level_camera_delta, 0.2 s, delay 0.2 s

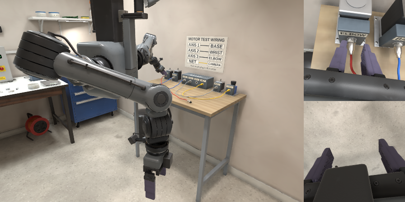R 14 456 465, 0 100 0, -37 0 -93, 94. L 129 427 1907, 56 71 43, 61 0 -79, 31. Base. Camera 497, 0 36 93, 100 0 0

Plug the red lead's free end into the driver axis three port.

R500500500 L506476417499533500500 B500500500
